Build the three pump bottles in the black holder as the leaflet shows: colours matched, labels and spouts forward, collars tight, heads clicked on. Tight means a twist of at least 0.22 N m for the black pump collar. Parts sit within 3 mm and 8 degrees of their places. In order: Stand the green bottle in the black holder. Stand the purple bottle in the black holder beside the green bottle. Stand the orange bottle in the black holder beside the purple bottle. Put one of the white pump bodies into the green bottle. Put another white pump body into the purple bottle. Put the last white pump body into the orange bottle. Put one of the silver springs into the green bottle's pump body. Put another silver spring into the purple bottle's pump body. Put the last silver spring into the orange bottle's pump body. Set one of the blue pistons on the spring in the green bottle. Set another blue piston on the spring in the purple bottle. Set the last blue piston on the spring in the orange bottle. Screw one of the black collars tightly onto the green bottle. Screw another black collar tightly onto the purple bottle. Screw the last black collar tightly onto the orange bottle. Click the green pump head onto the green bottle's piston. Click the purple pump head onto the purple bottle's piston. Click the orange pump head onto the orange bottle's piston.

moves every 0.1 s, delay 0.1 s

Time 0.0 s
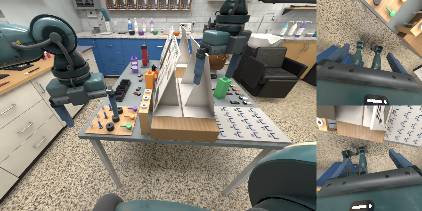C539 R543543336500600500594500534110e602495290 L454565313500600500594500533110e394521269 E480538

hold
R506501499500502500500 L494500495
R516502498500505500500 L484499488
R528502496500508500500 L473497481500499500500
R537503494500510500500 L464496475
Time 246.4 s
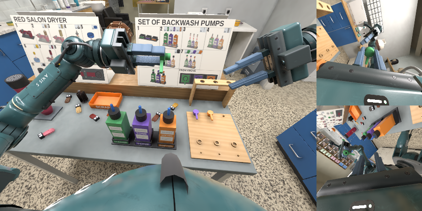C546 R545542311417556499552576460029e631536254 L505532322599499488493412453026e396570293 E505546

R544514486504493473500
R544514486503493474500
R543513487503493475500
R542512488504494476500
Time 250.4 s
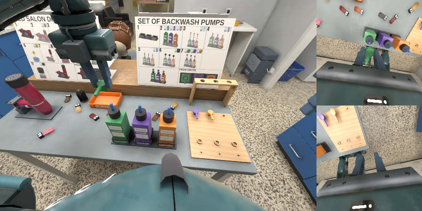C546 R594555297500600500599500485029e634532242 L463551317500600500600500491026e395521298 E505546

L501510500e497501498
L500518500e495498495
L500521500
L500519499
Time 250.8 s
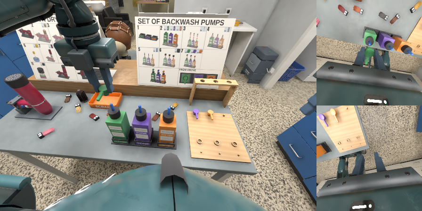C546 R594555297500600500599500485029e634532242 L463556317500600500600500491026e394521297 E505546

L500515500
L500511500
L500508500
L500506500
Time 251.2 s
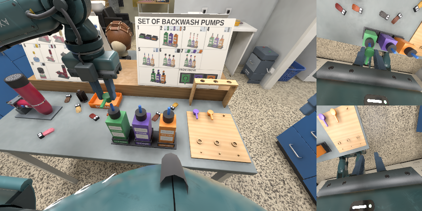C546 R594555297500600500599500485029e634532242 L463562317500600500600500491026e392524297 E505546

L500504500
hold
hold
hold
L501503501
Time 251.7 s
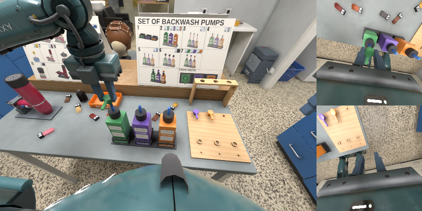C546 R594555297500600500599500485029e634532242 L463564317500600500600500491026e392525297 E505546

L501506501
L501508500
L500508500
L500509500
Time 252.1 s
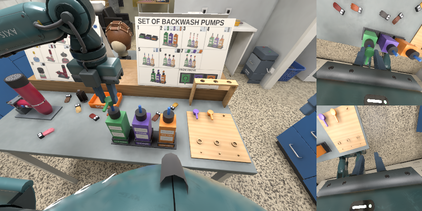C546 R594555297500600500599500485029e634532242 L463566317500600500600500491026e392526297 E505546

L500509500
L500509500
L500512500499500500500
hold
